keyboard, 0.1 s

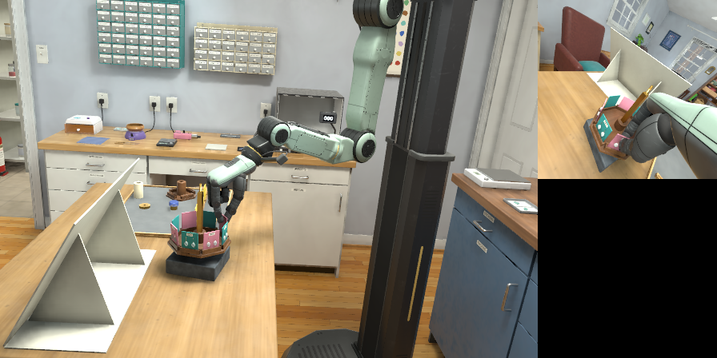R -89 471 1104, -5 99 -12, -92 -9 -38, 0, tips 19 48 148, 22 64 150, 8 54 76, -14 51 67. Base. Camera 601, 2 31 95, 100 -6 0

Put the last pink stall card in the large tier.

> f1
